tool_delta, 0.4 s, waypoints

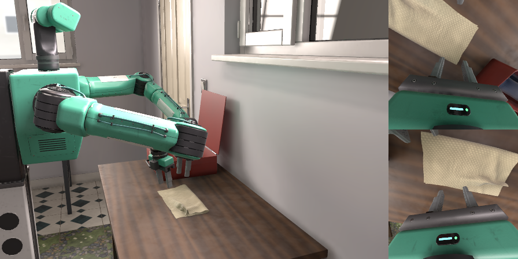R -128 539 1332, 12 99 10, 66 -1 -75, 48. L -58 538 1446, -11 99 -11, -67 1 74, 44. Base. Camera 618, 0 23 97, 100 2 0

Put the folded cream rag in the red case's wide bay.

R532431545491505538500 L499499541496506538503 B500500500
